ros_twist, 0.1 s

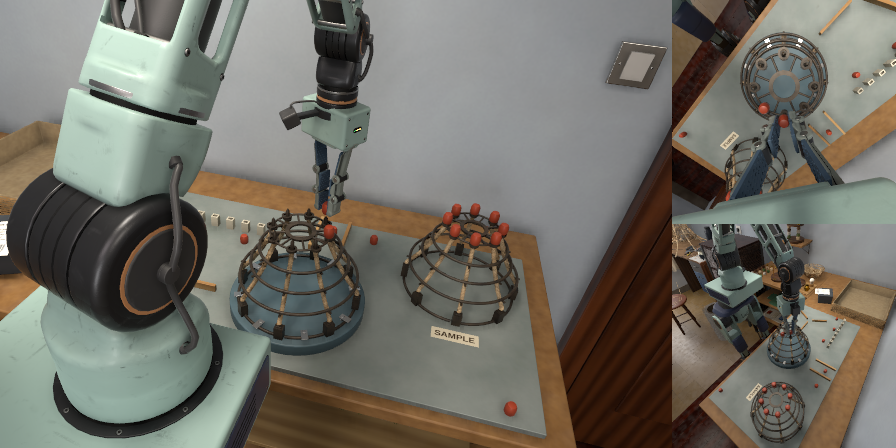R 476 -74 238, -1 0 -100, 50 87 0, 17. Base. Camera -218 -219 686, 81 15 -57, 23 -97 8

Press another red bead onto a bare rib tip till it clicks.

twist: {linear: {x: 0.000, y: 0.000, z: 0.000}, angular: {x: 0.00, y: 0.00, z: 0.00}}
gripper: {position: 0.000}
cmd_vel: {linear: {x: 0.000, y: 0.000}, angular: {z: 0.00}}
